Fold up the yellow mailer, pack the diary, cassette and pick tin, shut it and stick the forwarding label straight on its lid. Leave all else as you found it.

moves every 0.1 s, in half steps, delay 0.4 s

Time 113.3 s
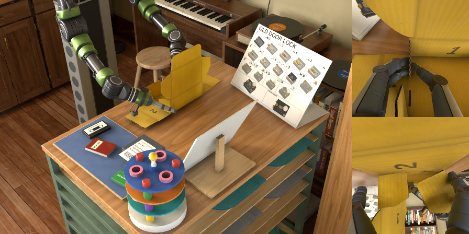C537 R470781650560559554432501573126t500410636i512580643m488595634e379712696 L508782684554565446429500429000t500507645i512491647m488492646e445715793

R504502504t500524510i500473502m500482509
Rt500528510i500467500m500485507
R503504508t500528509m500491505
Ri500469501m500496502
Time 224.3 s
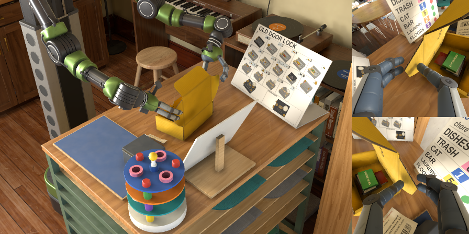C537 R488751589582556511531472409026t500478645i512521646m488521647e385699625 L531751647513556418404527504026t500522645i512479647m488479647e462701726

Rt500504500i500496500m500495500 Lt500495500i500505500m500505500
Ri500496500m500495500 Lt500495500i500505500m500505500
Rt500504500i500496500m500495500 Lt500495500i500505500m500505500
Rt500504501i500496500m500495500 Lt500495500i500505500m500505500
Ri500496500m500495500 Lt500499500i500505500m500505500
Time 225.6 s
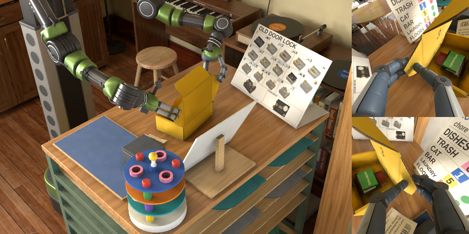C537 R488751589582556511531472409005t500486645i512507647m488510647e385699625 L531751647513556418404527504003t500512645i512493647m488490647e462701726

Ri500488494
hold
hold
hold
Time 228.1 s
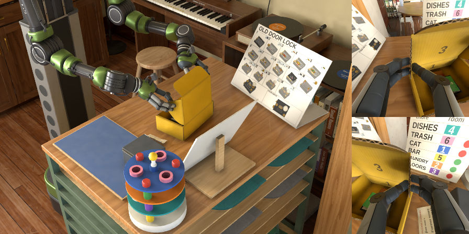C537 R484752604580546461461492408000t500491644i512507645m488504644e359713653 L515753646560546434424508436000t500509644i512493646m488495645e424714741

R475564529491500489500 L469564517490500487500
R479566521490498490500 L473566513493502487500
R489552514493498493500 L485550507496502490500
L490532502
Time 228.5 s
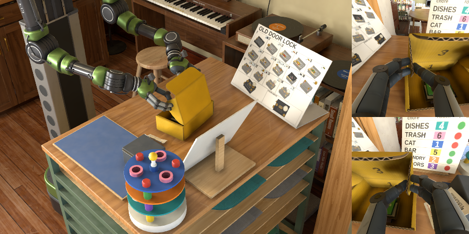C537 R481757609579539453450495413000t500490644i512507645m488504645e353714658 L509758648568539438431505428000t500509644i512493645m488495645e417715746

hold
hold
hold
Rm500492496
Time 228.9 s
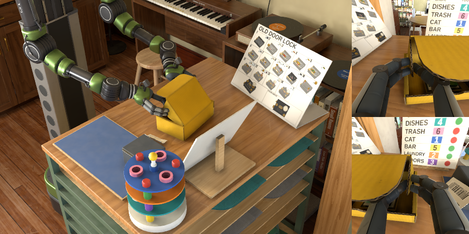C537 R478765611581532451450494414000t500491644i512507645m488504645e352714659 L506765650570532436431506427000t500509644i512493645m488495645e416715747

Rt500508496i500492497m500496498
Rt500499500i500499500m500499500
Rt500498500i500501500m500501500 Lm500508497
Rt500497500i500502500m500502500
Rt500497500i500503500m500504500
R500502503t500492501i500508500m500512500
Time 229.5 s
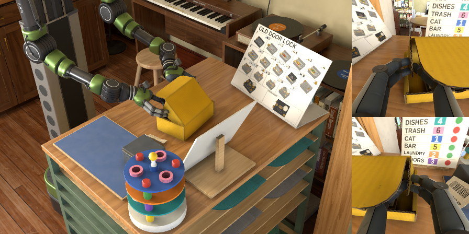C537 R478765612581532451450494414000t500490644i512508646m488505645e352714659 L506766650570532436432506427000t500509644i512493645m488495645e416715747

Rt500483501i500518500m500523500
Rt500483501i500522499m500527500
Ri500520499m500523499
Ri500507500m500507500
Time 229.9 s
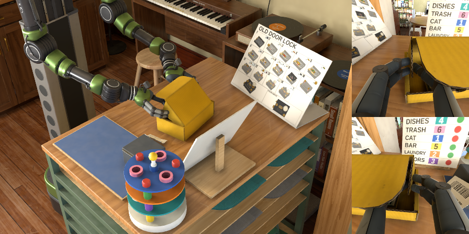C537 R478766612581533451450494413010t500485644i512514646m488511646e352714658 L506766650570532436431506428000t500509644i512493645m488495646e416715747

Ri500498501m500498501
Rm500494501
hold
hold
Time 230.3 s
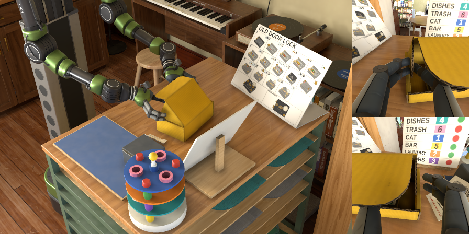C537 R478766612581533452451494413050t500469645i512536646m488537645e352714658 L506766650570532436431506428000t500509644i512494645m488495646e416715747

hold
hold
hold
hold
R489494506
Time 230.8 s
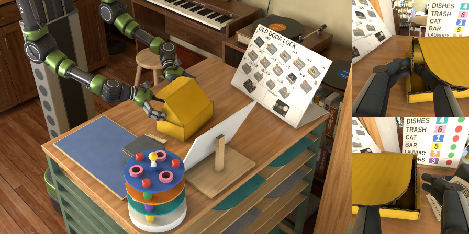C537 R478766612581533452451494413046t500468645i512531647m488531646e352714658 L506766650570532436431506428000t500509644i512494645m488495646e416715747

R472488517
R452482526500502500500
R441478529
R429476512
R418478484
R425470477493490507500
R448456491482472519500
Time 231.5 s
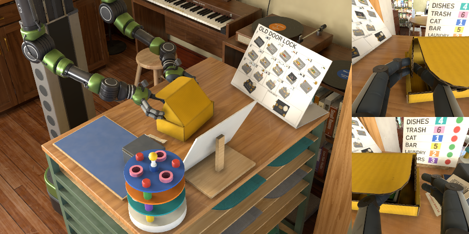C537 R474765614581533451450494413046t500468645i512531647m488531646e345715662 L506766650570532436431506428000t500509644i512494645m488495646e416715747

R470444513471454533500
R485438527465444541500
R488436533462440547500
R490434533461440546500
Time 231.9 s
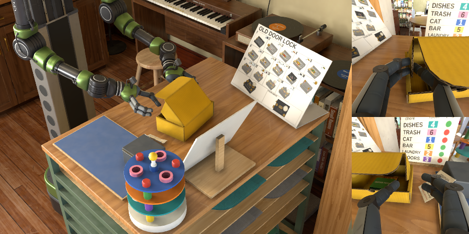C537 R462760613582533453453492412046t500468645i512531647m488531646e337714667 L506766650570532436431506428000t500509644i512494645m488495646e416715747

R500434534460440547500
R516436538455442546500
R543438542450448543500
R576446549444456537500
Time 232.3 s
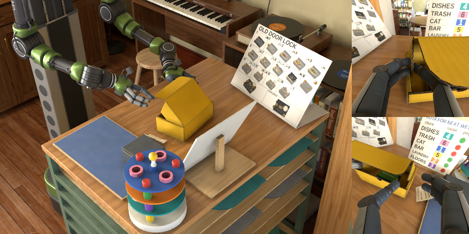C537 R460751618585544471485468407046t500468645i512531647m488531646e339714666 L506766650570532436431506428000t500509644i512494645m488495646e416715747

R602454553440462533500
R618462554440466530500
R608484544449472529500
R584518526469480526500
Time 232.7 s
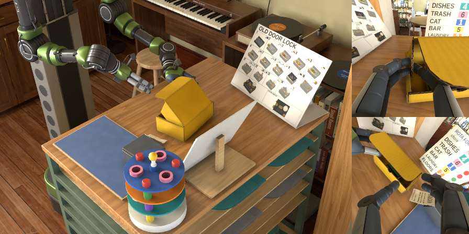C537 R463741624579559483523446419046t500468645i512531647m488531646e351715659 L506766649570532436431506428000t500509644i512494645m488495646e416715747

R551542511487488519500 Lt500484492i500514494
R524550501499494513500
R507540499
R500524500
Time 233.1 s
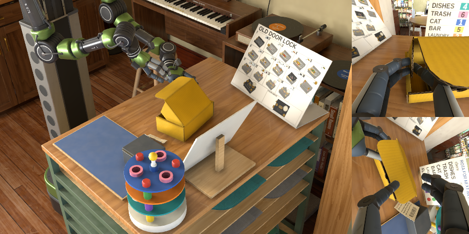C537 R480737632572566478546431445046t500468645i512531647m488531646e370711655 L506766649570532436431506428000t500509644i512494645m488495646e416715747

R499512499501500501500t500499500
hold
hold
Rt500498501
